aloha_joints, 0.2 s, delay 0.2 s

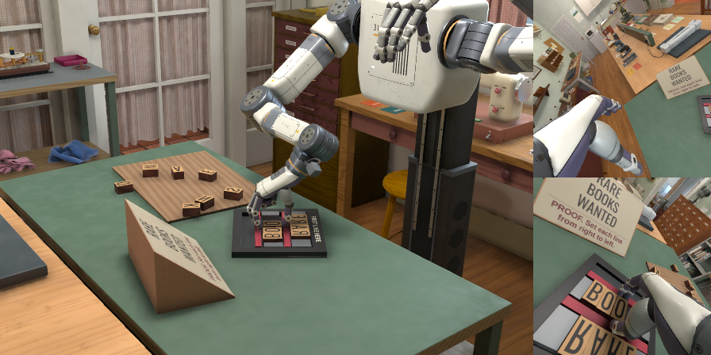R joints 50 10 -81 94 16 -107 108, 499 1 34, 0 0 -100, 82 -58 0, 43, tips 14 18 125, 24 75 125, 6 76 125, -10 41 59, -22 41 53. L joints 115 70 -72 108 88 -98 37, 477 346 500, 0 0 -100, -100 0 0, 96, tips 15 12 123, 21 -106 124, 4 -106 125, -13 -107 122, -28 -104 102. Torso joints 798. Base. Camera 1408 1172 744, -56 -74 -37, -80 60 1
[2.007, 1.221, -1.249, 1.887, 1.541, -1.712, 0.654, 1.00, 0.015, 0.012, 0.123, 0.021, -0.106, 0.124, 0.004, -0.106, 0.125, -0.013, -0.107, 0.122, -0.028, -0.104, 0.102, 0.872, 0.168, -1.407, 1.632, 0.275, -1.875, 1.888, 0.45, 0.014, 0.018, 0.125, 0.024, 0.075, 0.125, 0.006, 0.076, 0.125, -0.010, 0.041, 0.059, -0.022, 0.041, 0.053, 0.798, 0.000, 0.000, 0.000]

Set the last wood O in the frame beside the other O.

[2.007, 1.221, -1.249, 1.887, 1.541, -1.712, 0.653, 1.00, 0.015, 0.012, 0.123, 0.021, -0.106, 0.124, 0.004, -0.106, 0.125, -0.013, -0.107, 0.122, -0.028, -0.104, 0.102, 0.872, 0.167, -1.408, 1.630, 0.275, -1.874, 1.888, 0.51, 0.014, 0.013, 0.125, 0.024, 0.078, 0.125, 0.006, 0.079, 0.125, -0.011, 0.042, 0.058, -0.021, 0.040, 0.054, 0.798, 0.000, 0.000, 0.000]
